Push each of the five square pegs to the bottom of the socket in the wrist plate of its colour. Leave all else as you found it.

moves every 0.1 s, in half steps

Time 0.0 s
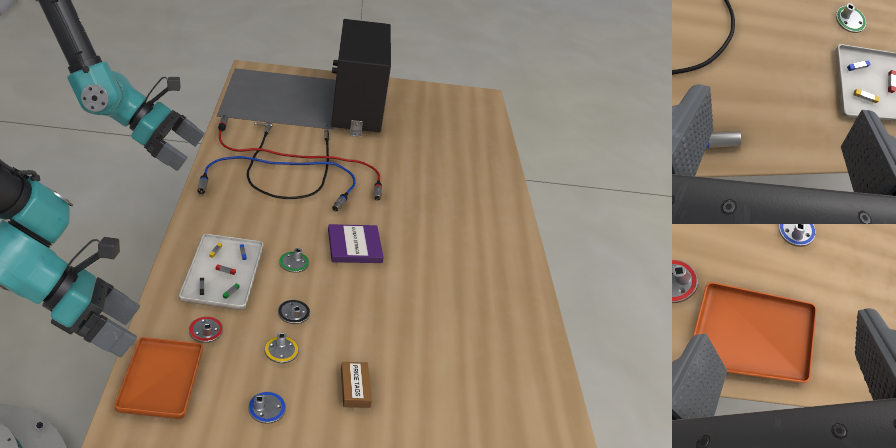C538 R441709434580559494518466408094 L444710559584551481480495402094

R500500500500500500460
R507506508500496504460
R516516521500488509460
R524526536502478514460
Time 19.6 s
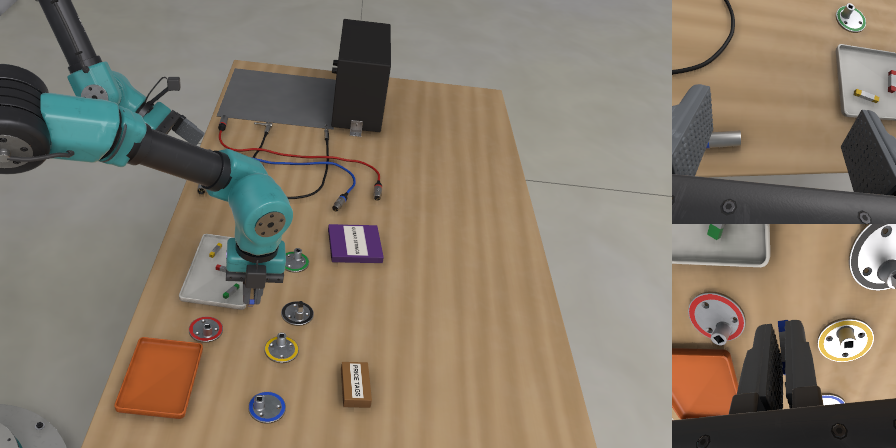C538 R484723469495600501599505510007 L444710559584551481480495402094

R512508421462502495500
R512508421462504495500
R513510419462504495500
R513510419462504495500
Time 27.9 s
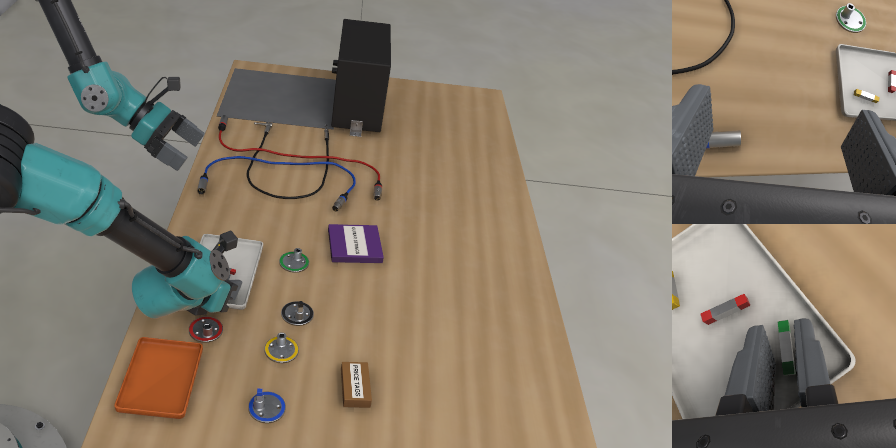C538 R473736490546557568583500444018 L444710559584551481480495402094

hold
hold
hold
hold
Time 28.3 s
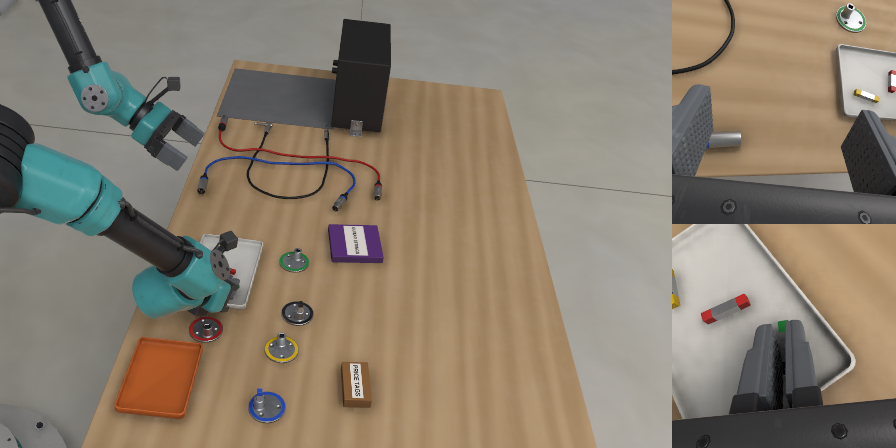C538 R473736490546557568583500444007 L444710559584551481480495402094

R500496500495496496500
R497488501492488489500
R496482503488480483500
R497480505486476480500
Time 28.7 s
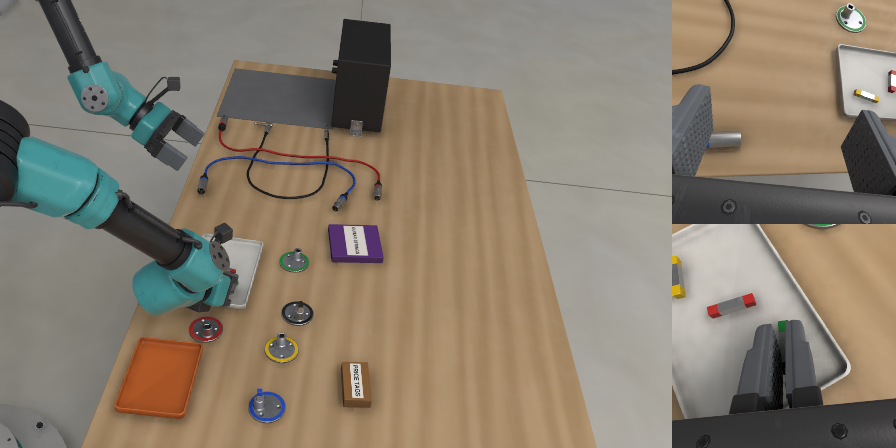C538 R472733490544558569588488454007 L444710559584551481480495402094

R498480508485474477500
R499480506485474477500
R499482506485474477500
R500482509485474477500
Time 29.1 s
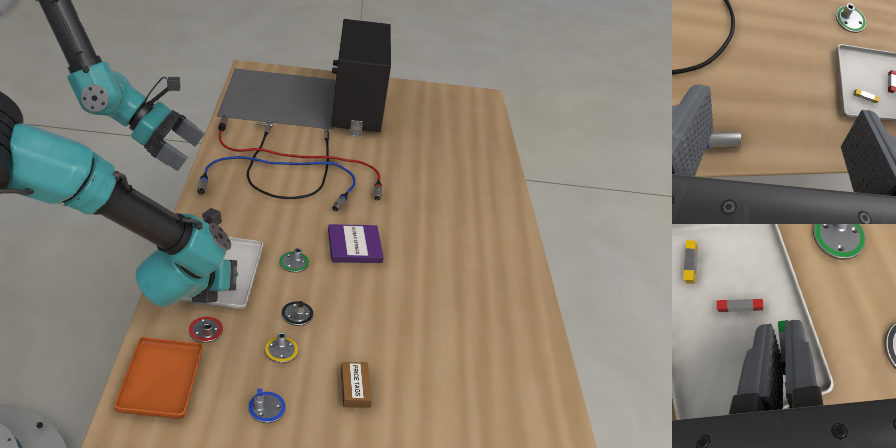C538 R472729492540559570591468474007 L444710558584551481480495402094

R502484510485474477500
R505484509485474477500
R505486509486474478500
R505488512486476478500
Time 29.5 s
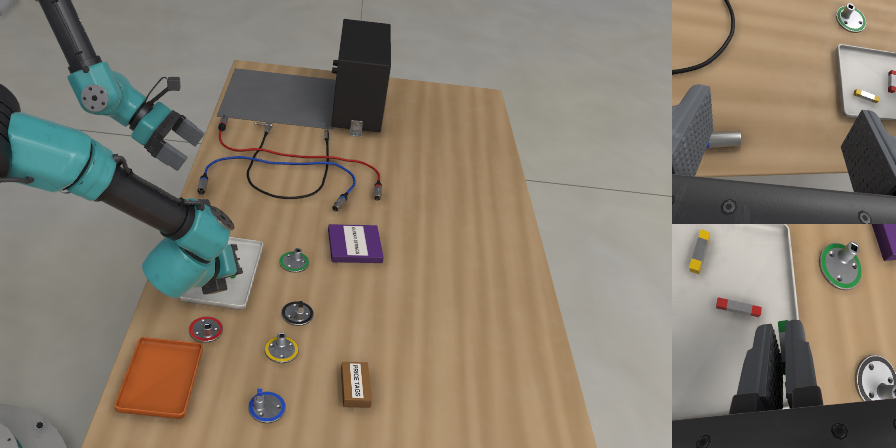C538 R473726494537560571587451497007 L444710558584551481480495402094

R507490512485474477500
R507492512485474477500
R507494512486474478500
R509494513486474478500
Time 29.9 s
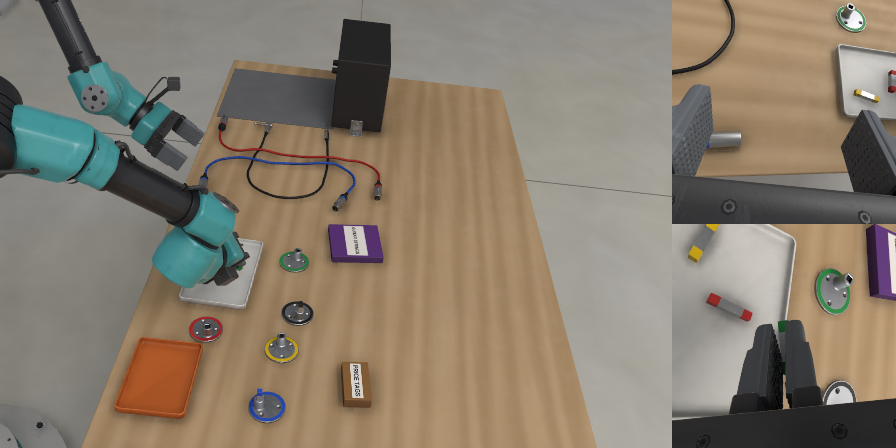C538 R475724497533562571576437519007 L444710559584551481480495402094

R510496512485474477500
R510496512485474477500
R512498512485474477500
R512500512486474478500
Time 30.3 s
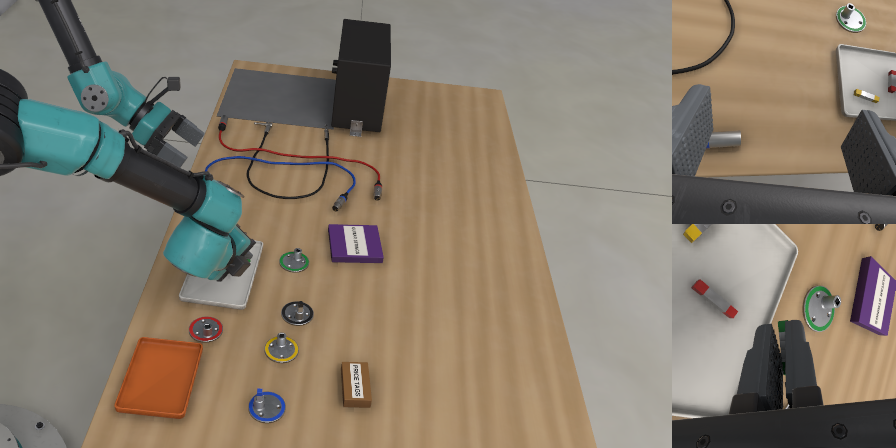C538 R477723499530565570558429540007 L444710559584551481480495402094

R512500512486474478500
R512500512487474476500
R512502512486474475500
R513502511485474477500
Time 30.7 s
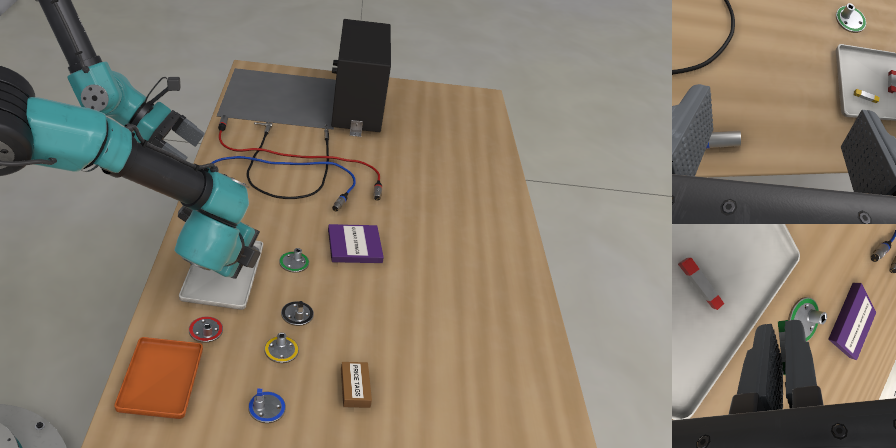C538 R479724502528567569535426558007 L444710559584551481480495402094

R514502512486474478500
R514504512486474478500
R514504512486474478500
R515502510485474477500
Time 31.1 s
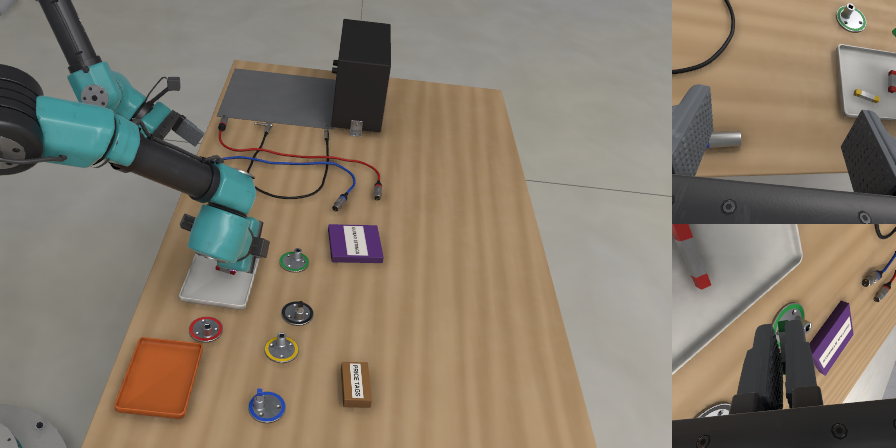C538 R483724504526570567510429570007 L444710559584551481480495402094

R515504510485474477500
R515504510486474478500
R515504510486474478500
R517504511486472478500
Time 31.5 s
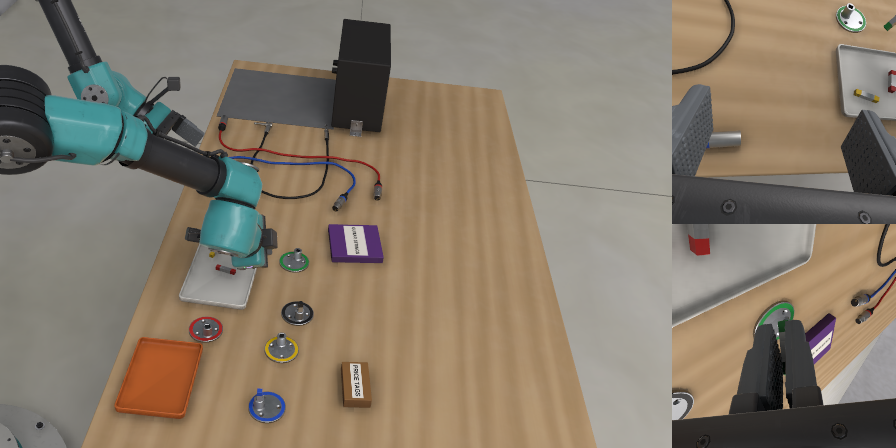C538 R486725506525573564483438577007 L444710559584551481480495402094

R517504511486472478500
R517504511486474478500
R517502511486474478500
R517504511484474479500
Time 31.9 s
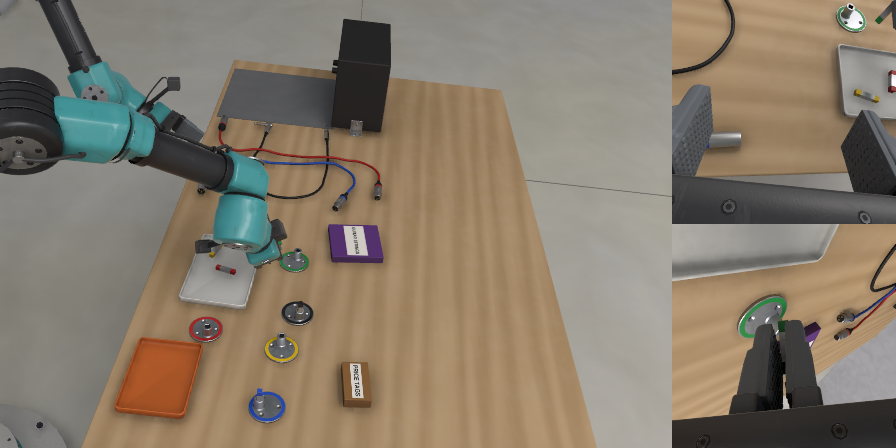C538 R490726509524575561458451576007 L444710558584551481480495402094

R517504511484474479500
R519504511486472478500
R520504510486472478500
R520502510486472478500
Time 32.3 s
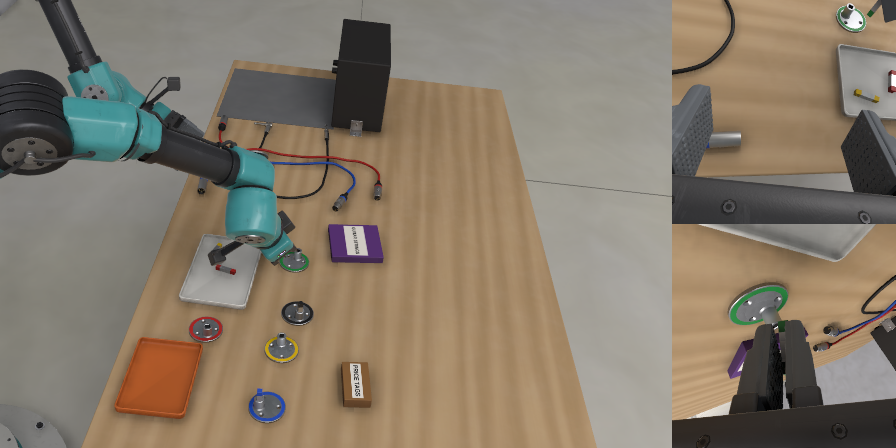C538 R494727511524578558436468570007 L444710559584551481480495402094

R519502511486474480500
R520502510484474479500
R519502511484472479500
R522500511486472480500
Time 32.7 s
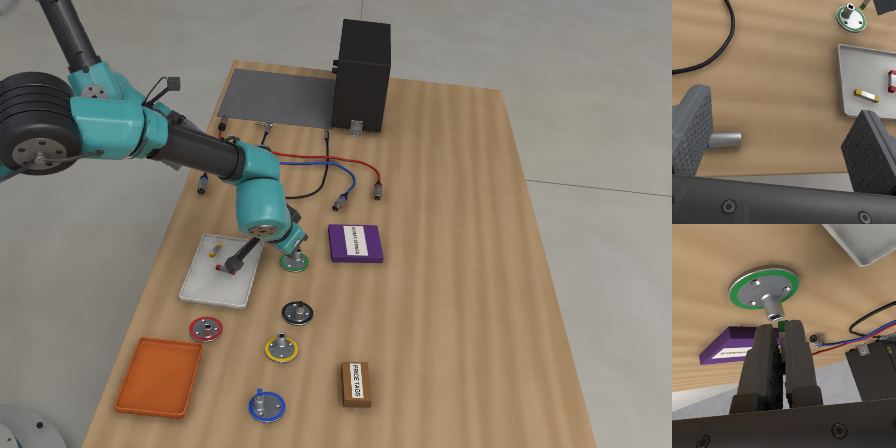C538 R498727513525581553419487557007 L444710559584551481480495402094

R519500511486476482500
R516500508488480483500
R510500507492488489500
hold
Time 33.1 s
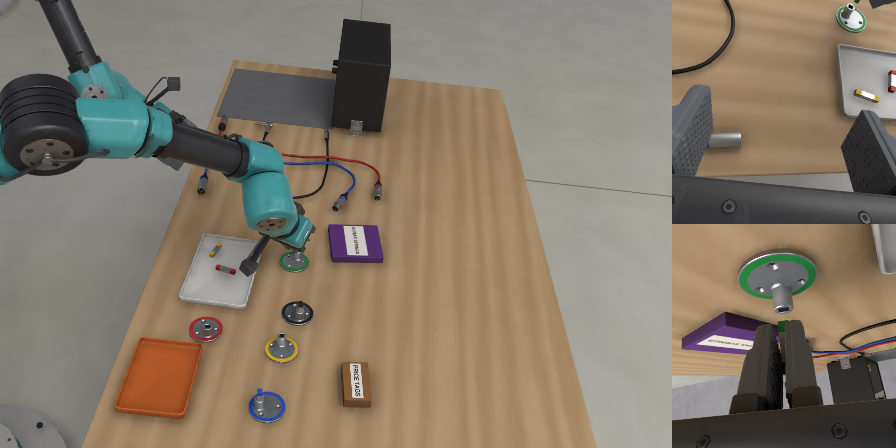C538 R501727515527582550412500547007 L444710559584551481480495402094

R503500504501498498500
R502500501
R500500500500500500500
hold
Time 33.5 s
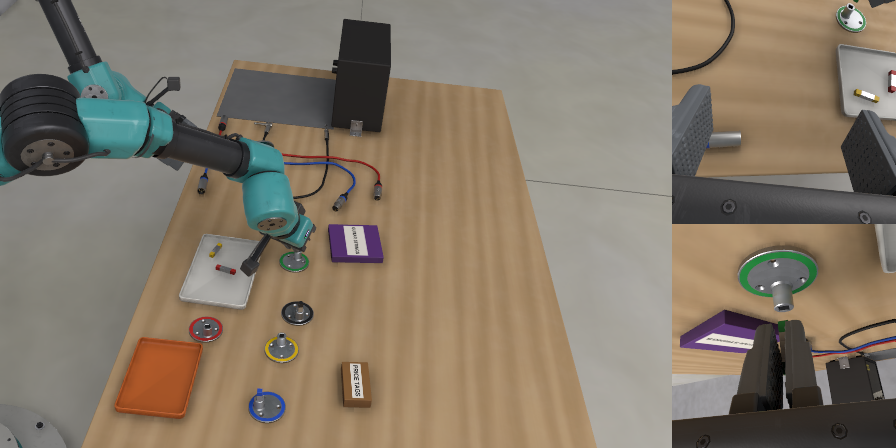C538 R501727515527582551411500546007 L444710559584551481480495402094

hold
hold
R499504502
R499510502
R499512502
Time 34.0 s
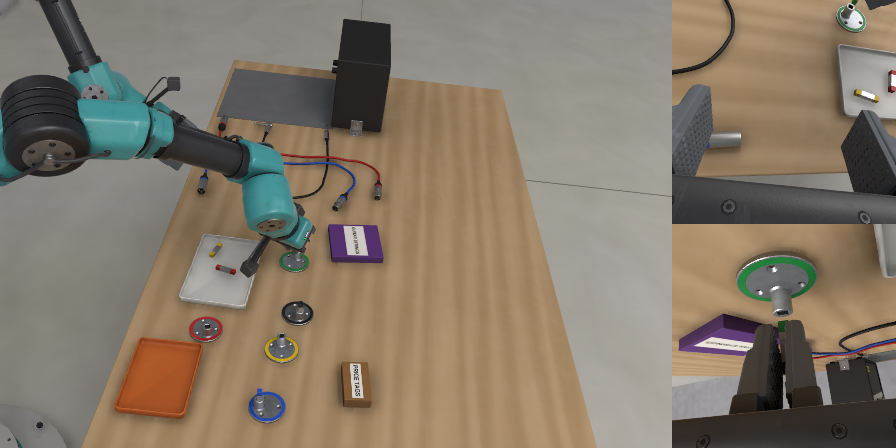C538 R501728515527582551411500546007 L444710559584551481480495402094

R500512500
R500510500
R500510500
R500510500
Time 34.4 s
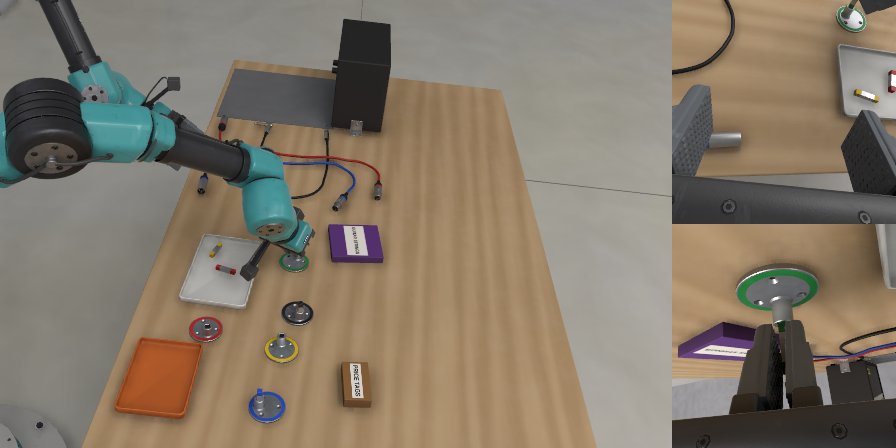C538 R501731516527582551411500546007 L444710559584551481480495402094

R500512500
R500512500
R500514500
R500516500
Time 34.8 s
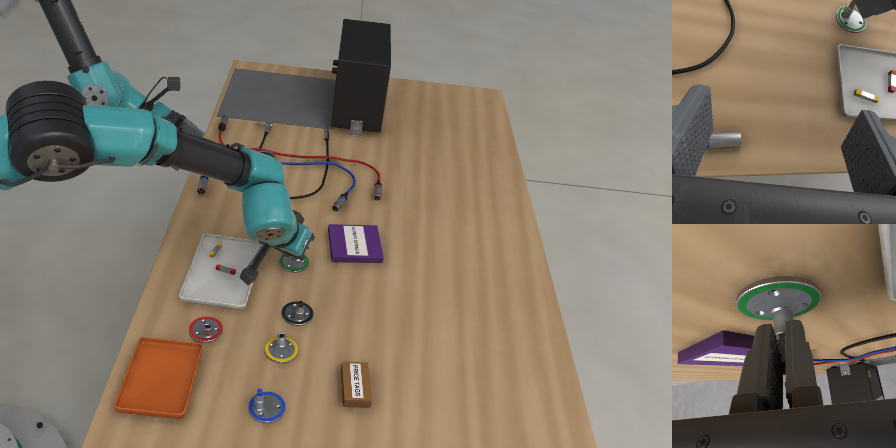C538 R501733516527582551411500546007 L444710559584551481480495402094

R500516500
R500514500
R500516500
R500520500
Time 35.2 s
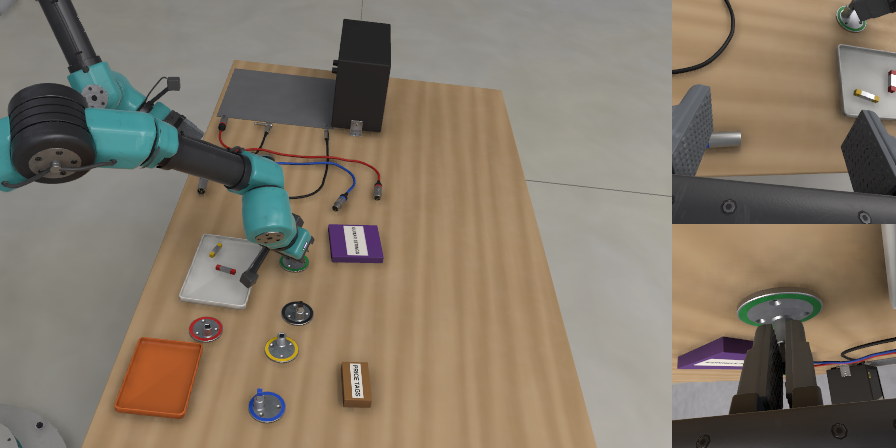C538 R501735515527581551411500546007 L444710559584551481480495402094

R500522500
R500500500500500500500
R500500500497500501500
hold
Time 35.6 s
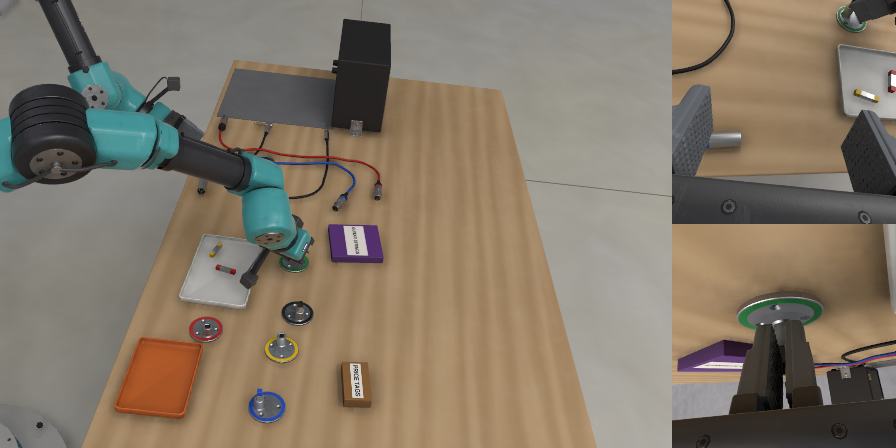C538 R501735516527582551411501546007 L444710559584551481480495402094

hold
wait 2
R500500500499500502513
hold
hold
